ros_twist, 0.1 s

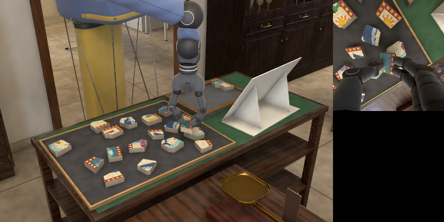R 829 -569 92, 0 -1 -100, 87 48 0, 19, tips 0 -21 177, 15 20 178, -15 20 178. Camera 1422 -1536 710, -51 73 -46, 82 57 -2

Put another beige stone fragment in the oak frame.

twist: {linear: {x: -0.083, y: 0.238, z: -0.004}, angular: {x: 0.03, y: -0.02, z: 1.21}}
gripper: {position: 0.004}
thumb: {thumb_x: 0.000, thumb_y: 0.000, thumb_z: 0.000}
index: {index_x: 0.000, index_y: 0.000, index_z: 0.000}
middle: {middle_x: 0.000, middle_y: 0.000, middle_z: 0.000}
